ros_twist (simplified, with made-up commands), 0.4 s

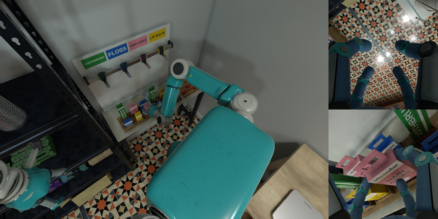R 490 -154 111, 85 -19 -50, -49 11 -87, 126, tips 0 -102 102, 32 0 124, 0 39 123, -32 0 124. L 294 359 516, 1 0 -100, 0 -100 0, 48, tips 0 31 123, 30 0 124, 0 -30 124, -30 0 124. Base. Camera 61 186 976, 33 -39 -86, -75 -67 1

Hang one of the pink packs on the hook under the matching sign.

right_twist: {linear: {x: 0.084, y: -0.033, z: 0.172}, angular: {x: 0.00, y: 0.00, z: 0.00}}
right_gripper: {position: 0.126}
right_thumb: {thumb_x: 0.000, thumb_y: 0.000, thumb_z: 0.000}
right_index: {index_x: 0.000, index_y: 0.000, index_z: 0.000}
right_middle: {middle_x: 0.000, middle_y: 0.000, middle_z: 0.000}
right_ring: {ring_x: 0.000, ring_y: 0.000, ring_z: 0.000}
left_twist: {linear: {x: 0.000, y: 0.000, z: 0.000}, angular: {x: 0.00, y: 0.00, z: 0.00}}
left_gripper: {position: 0.048}
left_thumb: {thumb_x: 0.000, thumb_y: 0.000, thumb_z: 0.000}
left_index: {index_x: 0.000, index_y: 0.000, index_z: 0.000}
left_middle: {middle_x: 0.000, middle_y: 0.000, middle_z: 0.000}
left_ring: {ring_x: 0.000, ring_y: 0.000, ring_z: 0.000}
cmd_vel: {linear: {x: 0.000, y: 0.000}, angular: {z: 0.000}}
